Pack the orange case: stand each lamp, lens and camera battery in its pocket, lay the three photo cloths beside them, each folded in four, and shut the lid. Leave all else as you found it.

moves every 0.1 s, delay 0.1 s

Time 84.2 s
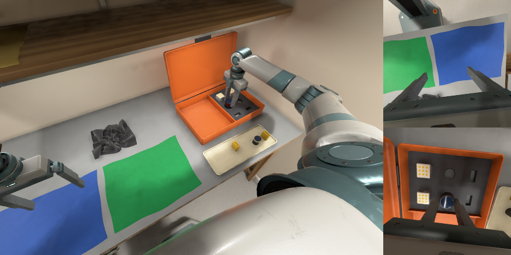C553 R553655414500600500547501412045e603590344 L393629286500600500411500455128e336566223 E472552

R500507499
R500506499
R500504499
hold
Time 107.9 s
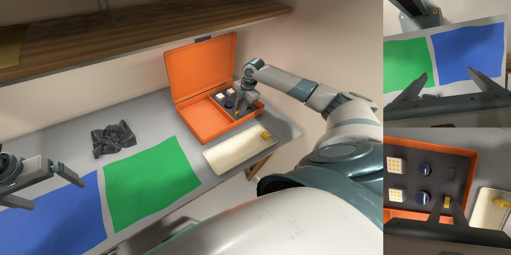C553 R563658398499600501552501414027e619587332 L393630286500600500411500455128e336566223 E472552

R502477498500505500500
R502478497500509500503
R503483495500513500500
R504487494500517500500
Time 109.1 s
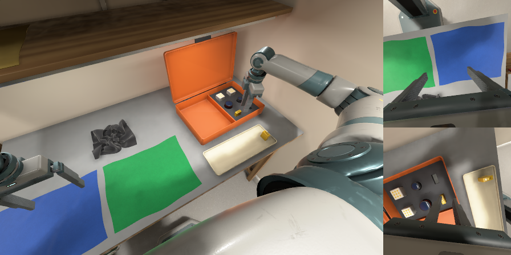C553 R568645394500600501500501400034e625580330 L393630286500600500411500455128e336566223 E472552

R514497480500522500500
R516498477500522500500
R517499476500522500500
R518499475500522501500
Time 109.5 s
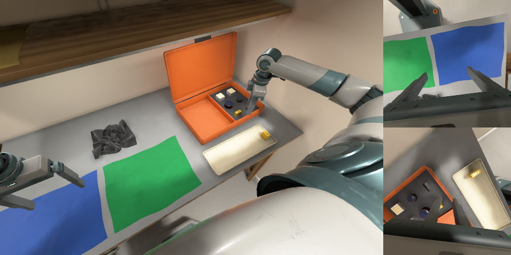C553 R572644388500600501474501404034e630575325 L393630286500600500411500455128e336566223 E472552

R518499474499521501500
R518499473499521500500
R517499474499522500500
R517499474500522500500
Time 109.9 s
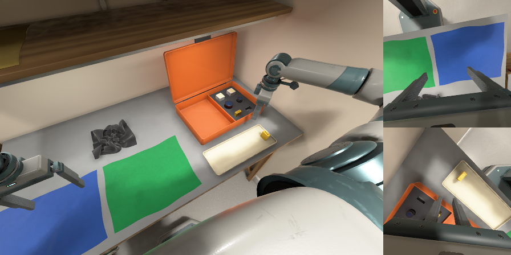C553 R578644379500600501450501414034e637562319 L393630287500600500411500455128e336566223 E472552

R518499474500522501500
R518499473500522501500
R518500474499521501500
R517501475499521500500
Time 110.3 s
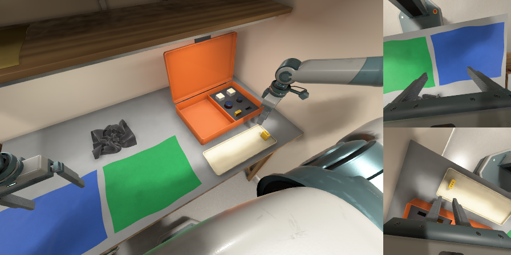C553 R584645371500600501428501430034e640543316 L393630287500600500411500455128e336566223 E472552

R515505478499518500500
R512509481500515500500
R508516487500510500500
R505521491500506500500
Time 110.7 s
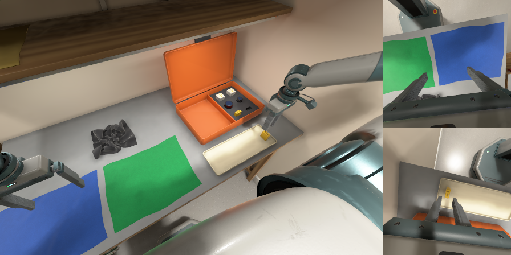C553 R589646363500600501415500448034e640532314 L393630287500600500411500455128e336566223 E472552

R502524496500503500500
R501523497
R500519499
R500515499
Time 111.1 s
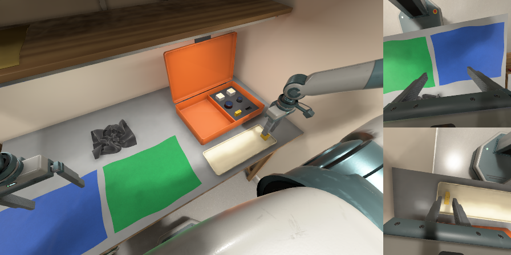C553 R590654361500600500412500453034e640536314 L393630287500600500411500455128e336566223 E472552

R500510499
R500506499
R500503499
hold
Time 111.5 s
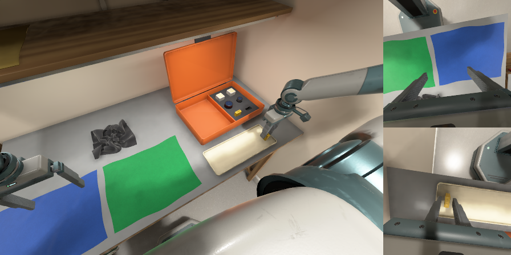C553 R590659361500600500412500453034e640540315 L393630287500600500411500455128e336566223 E472552

hold
hold
R500498499500500500496
hold
hold
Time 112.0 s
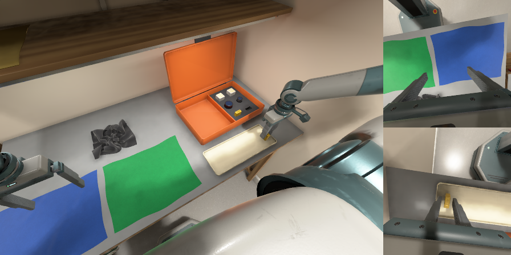C553 R590659361500600501412500453034e641541315 L393630287500600500411500455128e336566223 E472552

R500499499500500500496
hold
R500499499500500500496
hold
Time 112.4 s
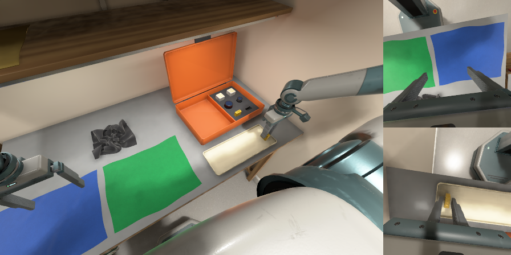C553 R590659361500600500412500453026e641541315 L393630287500600500411500455128e336566223 E472552

R500499498500500500496
hold
R500499498500500500496
hold
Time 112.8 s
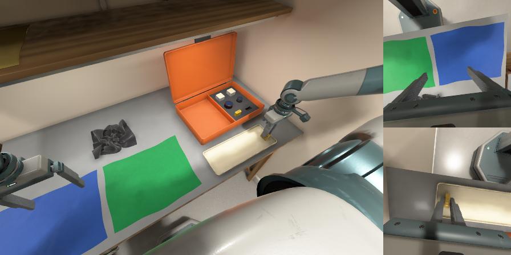C553 R590659361500600500412500453018e641541315 L393630287500600500411500455128e336566223 E472552

R500499499500500500496
hold
R499499499501500500496
hold
hold
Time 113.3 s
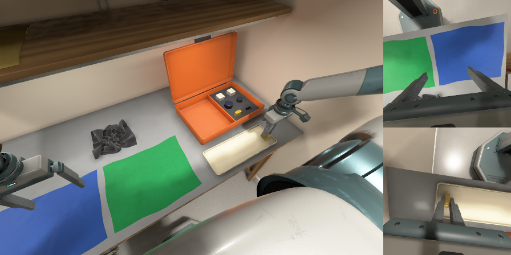C553 R590659361500600500412500453015e641541315 L393630287500600500411500455128e336566223 E472552

R500499499500500500500
hold
hold
R500496499
R500492499
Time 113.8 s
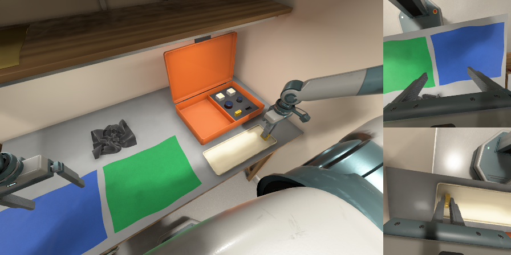C553 R590659361500600500412500453015e641540315 L393630287500600500411500455128e336566223 E472552

R500484499
R500478499
R499472501
R498469503
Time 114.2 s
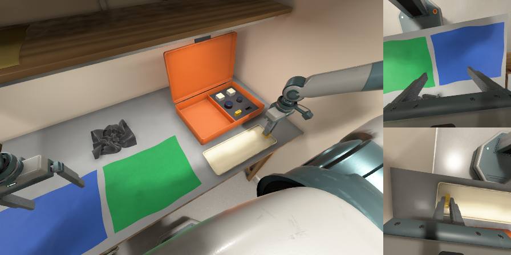C553 R590655361500600501412500453015e640537314 L393630287500600500411500455128e336566223 E472552

R496468507500498500500
R495471510500495500500
R494478514500491500500
R494485517500487500500
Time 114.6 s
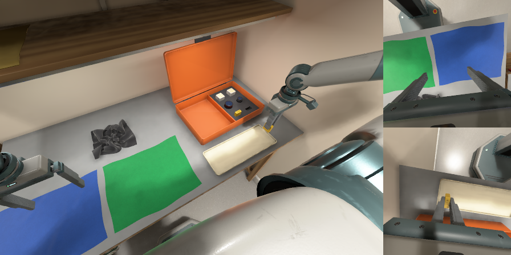C553 R589644364500600501413500450015e640531313 L393630287500600500411500455128e336566224 E472552

R495492518500483500500
R496496519500480500500
R496498519500479500500
R496499519500478500500
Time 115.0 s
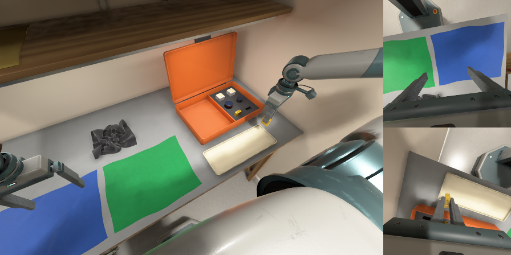C553 R587641371499600500426500433015e640536314 L393630287500600500411500455128e336566223 E472552

R496499520501478500500
R496499519501478500500
R496499519501478500500
R496499519501478500500
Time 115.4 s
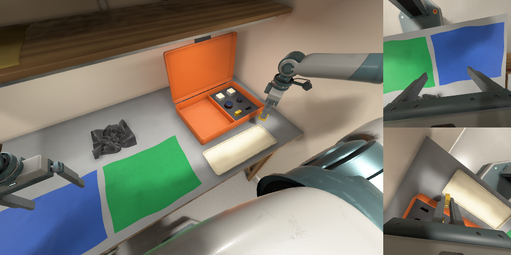C553 R586642378499600500446499416015e640547316 L393630287500600500411500455128e336566223 E472552

R496499519501479500500
R496498519500479499500
R496499519500479499500
R495499519501478500500
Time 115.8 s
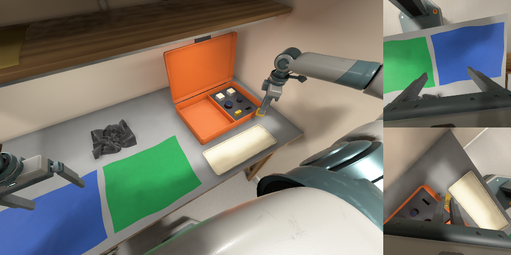C553 R585641385499600500469500405015e638559318 L393630287500600500411500455128e336566223 E472552

R496499519501478500500
R496498519501478500500
R496498519501479499500
R496499519501479499500
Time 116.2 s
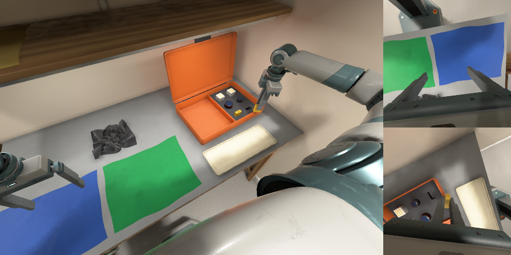C553 R584641392499600500495500400015e634569322 L393630287500600500411500455128e336566223 E472552

R496499519501478500500
R496500519500478500500
R496502519500479500500
R496505519501479500500
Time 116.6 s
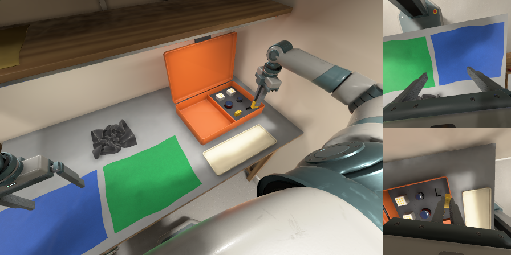C553 R583642399499600500521500402015e629576326 L393630286500600500411500455128e336566223 E472552

R497509518501480499500
R497512517501481500500
R498514515501485500500
R498515511501488500500
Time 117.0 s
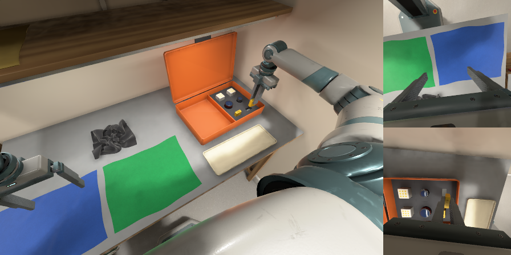C553 R582645406499600499544500410015e624580331 L393630286500600500411500455128e336566223 E472552

R499513507501492500500
R499512503
R500509500
R500506499
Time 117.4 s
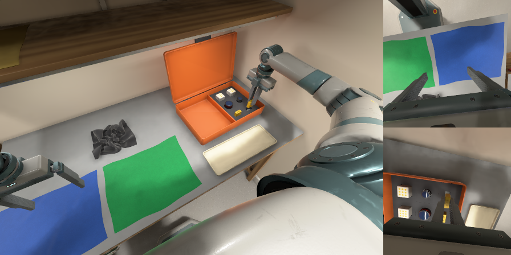C553 R581650408499600500552501414015e621583332 L393630286500600500411500455128e336566223 E472552

R500503499
hold
hold
hold
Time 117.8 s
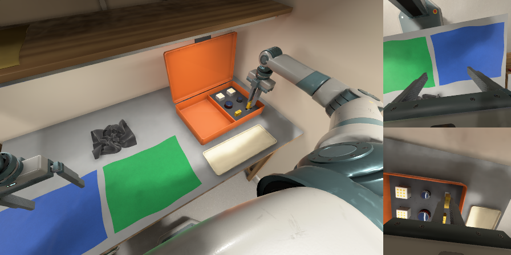C553 R581652409499600500552501414015e620584332 L393630286500600500411500455128e336566223 E472552

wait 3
R499498498
hold
hold
R500498499
hold
hold
R500499499
R500500499
R500502499
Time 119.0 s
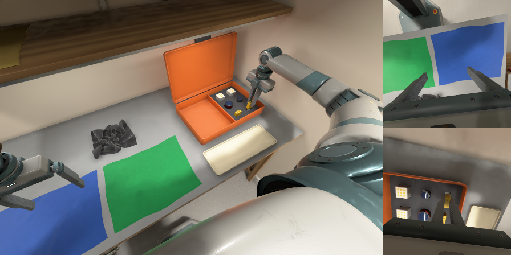C553 R581652408499600500552501414015e620584332 L393630286500600500411500455128e336566223 E472552

R500504500
R501505500
R500506499
R500507499
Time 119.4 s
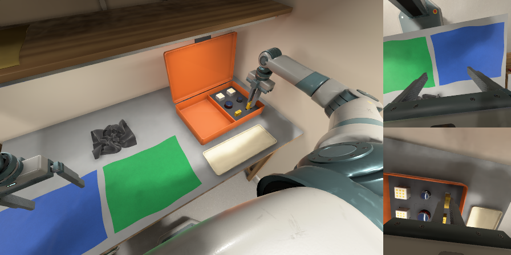C553 R581653409499600500552501414015e620585332 L393630286500600500411500455128e336566223 E472552

R500508499
R500509499
R500508499
R500506499
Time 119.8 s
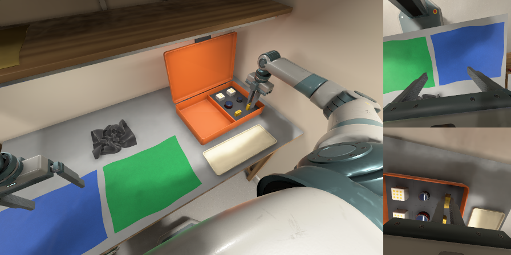C553 R581656409499600500552501414015e620586332 L393630286500600500411500455128e336566223 E472552

R500504499
hold
hold
hold
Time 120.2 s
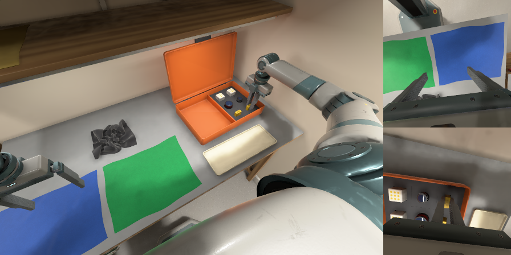C553 R581659409499600500552501414015e619587332 L393630286500600500411500455128e336566223 E472552

R500499498500500500512
hold
hold
R500498499
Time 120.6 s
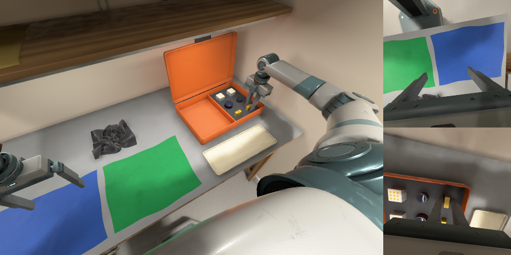C553 R581659409499600500552501414027e619587332 L393630286500600500411500455128e336566223 E472552

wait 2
R500496499 L500497499
R500490499e498494501 L500491499e500493501
R500481499e498485501 L500482499e500484501
R500472499e498477501 L500473498e500476501
R500467498e499473502 L500468498e500472501
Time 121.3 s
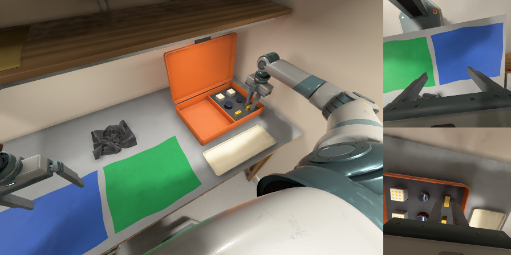C553 R582658409499600500552501414027e619587332 L393629286500600500411500455128e336566223 E472552

R500470498e498474502 L500471498e500474501
R500471499e498475502 L499472499e500474501
R500475499e497477501 L499475499e500476501
R500481499e497479501 L499481499e501478501
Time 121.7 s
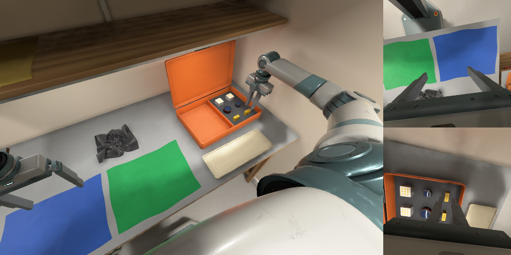C553 R582657409499600500552501414027e620586332 L393628286500600500411500455128e336566223 E472552

hold
hold
hold
hold
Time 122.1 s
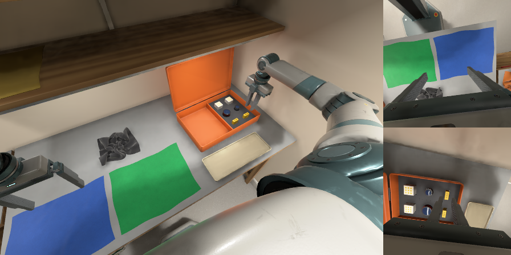C553 R582659409499600500552500414027e619587332 L393630286500600500411500455128e336566223 E472552

hold
hold
E505501
E526505
L500499499 E556512
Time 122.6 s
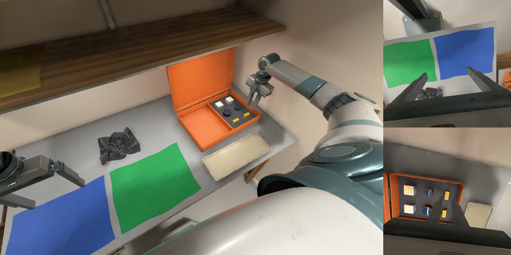C553 R584659408499600500551501414027e621587330 L394629288500600500410500456128e336566225 E473552

E583518
R499498499 E594520
E583518
E554512
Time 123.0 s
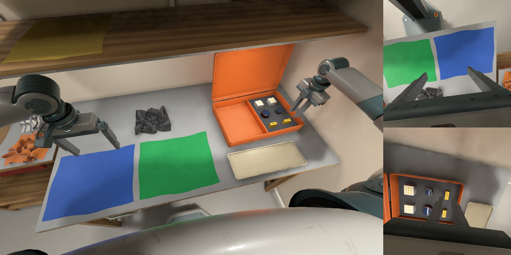C557 R637657370499600500519501402027e646585285 L418628320500600500401500488128e343565280 E492556

hold
hold
hold
hold
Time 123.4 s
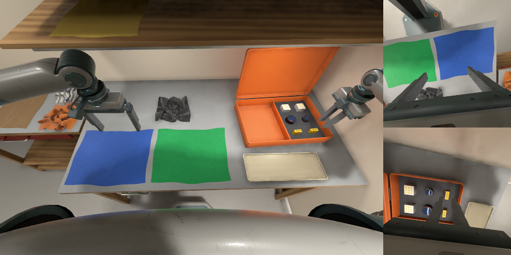C559 R654657351499600500506500400027e652585265 L430628330500600500400500502128e351564300 E500558

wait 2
R494499497500502499500 L501501499
R487498494500504499503 L503502500500500500495
R475498490500508500500 L506505501
R464498487500512500500 L508508501500500500492
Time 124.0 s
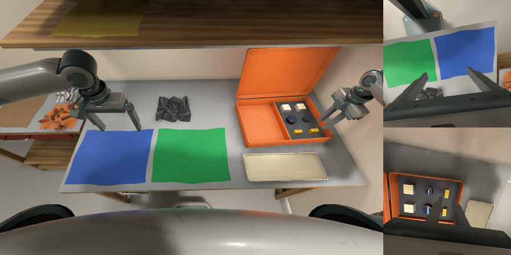C559 R652657349500600500503500400030e652585264 L432628330500600500400500502123e351565301 E500558

R454498484500515500500 L511511502
R447498482500517500503 L512512503500500500495
R444498481500518500500 L513512504
R443498481500518501500 L513512503500500500495
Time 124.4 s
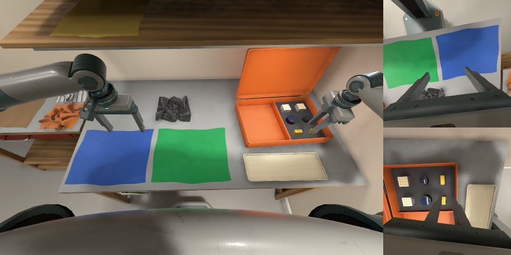C559 R637656345500600501485501401033e653586261 L436632331500600499400500502113e355567304 E500558

R443498481500519501500 L514513503
R443498480499519501504 L515513503501500500495
R442499480499519501500 L515513503
R443499481499518501500 L514512504501500499494
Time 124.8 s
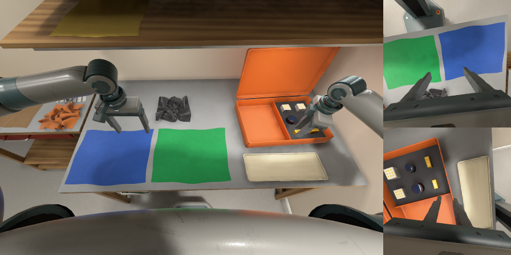C559 R620656339500600501466501406037e651590260 L440636332500600499400500502103e359571308 E500558

R443499481500519500500 L514513503
R443498480500519500504 L514513503500500500496
R443498480500519500500e482522516 L514513503
R444498481499518501500e484514521 L515512504500500500493
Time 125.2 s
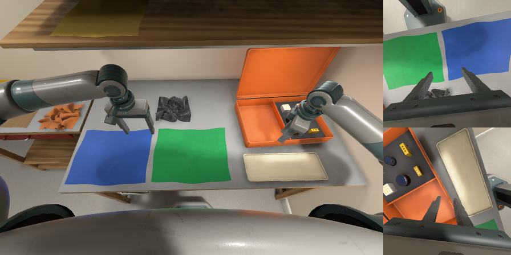C559 R597656332501600501443501418041e647598262 L446641334500600500400500502093e363575311 E500558

R444500481499518501500e485508525 L517513506
R443501480499518501500e484507528 L519514507501500500492
R443502480500518500500e483504531 L522514509
R444503480500517501500e481504533 L525514510501500500492
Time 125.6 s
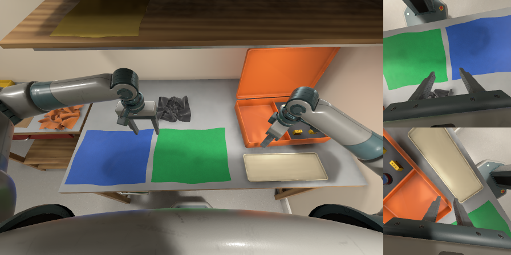C559 R578656326501600500427501432041e641602270 L452646336500600500400500502078e369578315 E500558

R444504480500517501500e478506534 L528514512
R444505479499517501500e475506536 L529515513500500499492
R444505479499517501500e472504539 L529514514
R445505480500517501500e469502540 L528514514500500500492
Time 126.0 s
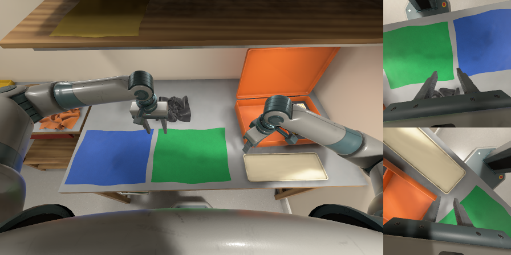C559 R558658320501600501414501449041e634604282 L462652341500600500400500502062e378583320 E500558

R444505479500517501500e464505540 L528515513
R443505479500517501500e460504541 L529515513501500500492
R444506479499517501500e455503541 L529515513
R446506479499516500500e454502540 L529514513501501499496
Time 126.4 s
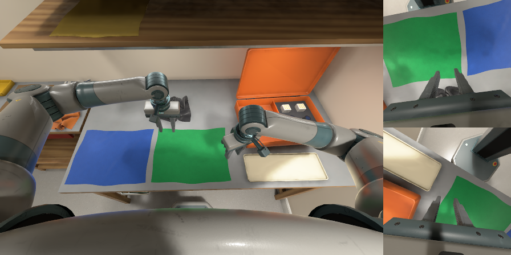C559 R539660314501600501406501467041e622606296 L472657345500600499400500502046e388587325 E500558

R447506479499515500500e452501537 L529514512
R449507478500514501500e451501533 L530513512
R452509477500513501500e452503527 L530512511
R455510475500511501500e453504523 L530512510
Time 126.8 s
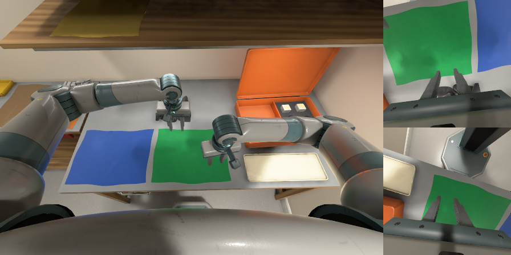C559 R523663308501600500402501483041e606607309 L481662349500600499400500503042e399590328 E500558

R457511475500510500500e452506518 L530511509
R458511475500509500500e453512511 L530512508
R461513477500508501500e457514505 L528512507501501500500
R466514479500507501500e463508506 L524514506
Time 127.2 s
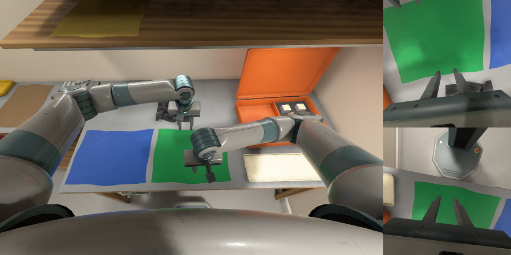C559 R506667299501600500400501497041e589610316 L493667353500600500400500503042e410593331 E500558

R476517484500505501500e474504504 L518516505
R484519490 L512519503
R492520494500502500500 L506520501
R497519497 L503519500
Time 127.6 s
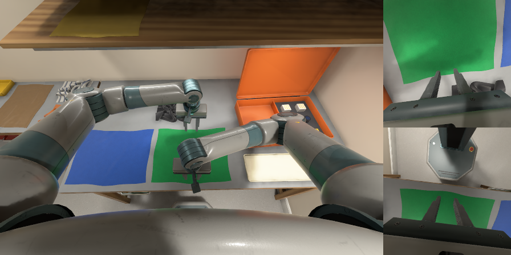C559 R498673294501600500400501503041e578613317 L499673355500600500400500504042e417595331 E500558

R499515499 L501515499
R500510499 L500511499
R500506499
hold
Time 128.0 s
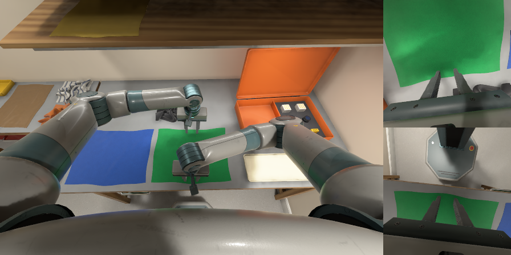C559 R497678294501600500400501503041e578615315 L499678355500600500400500504042e419598330 E500558

hold
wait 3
R501499499
L499499499
hold
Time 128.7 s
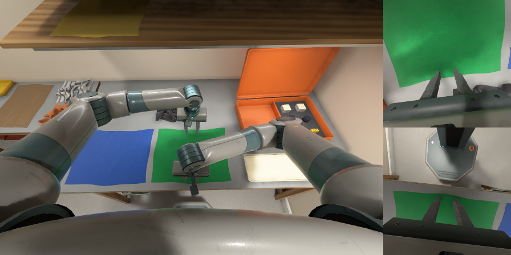C559 R497679294501600500400501503041e578616315 L499678355500600500400500504042e419599330 E500558

hold
hold
R500501500 L500500499
R500502500 L500502499
R500503500 L500504500
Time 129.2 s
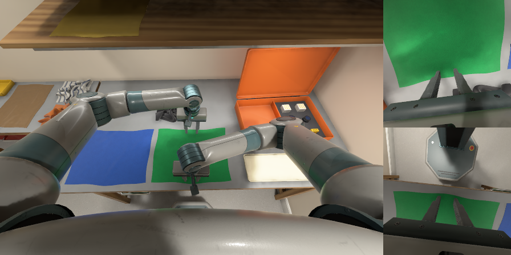C559 R497679294501600501400501503041e578615315 L499678355500600500400500503042e418599330 E500558

R500504500499500501500 L500505500
R500505500 L500505500
R500505500 L500506499
R499504499 L500505499499500500500
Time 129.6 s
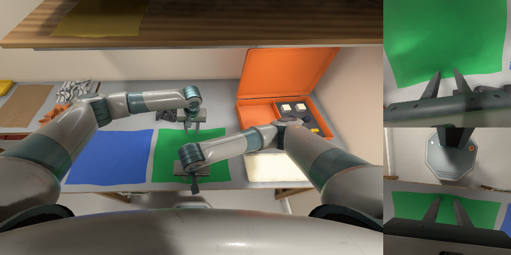C559 R497681295500600500400500504041e579616314 L499680355500600500400500503042e419600329 E500558

R499503499 L500503499
hold
L500501499
hold
hold
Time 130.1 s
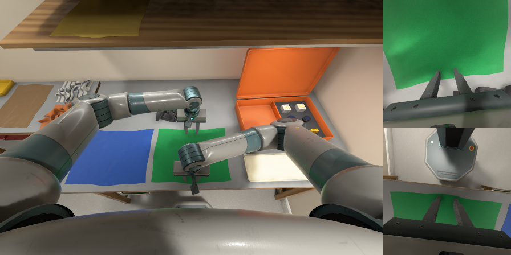C559 R497682295500600500400500503041e579616314 L499682355500600499400500503042e419600329 E500558

R500501499500500500494 L500501499500500500493
hold
hold
hold
R500501499500500500495 L500501499500500500496
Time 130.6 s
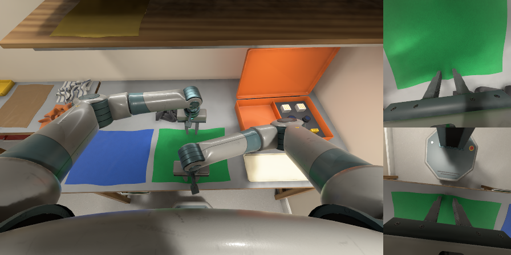C559 R497682295500600500400500503036e579616314 L499681355500600499400500504035e419600329 E500558

hold
hold
hold
R500501500500500500495 L500501499500500500494
hold
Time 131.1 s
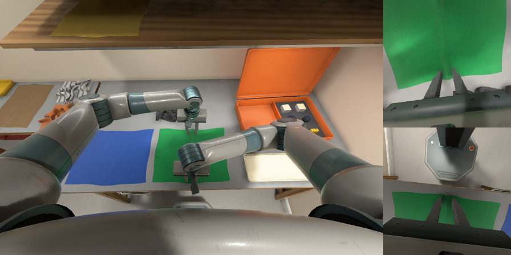C559 R497682295500600499400500503031e579616314 L499681355500600500400500504031e419600329 E500558

hold
hold
R500501499500500500494 L500501499500500500495
hold
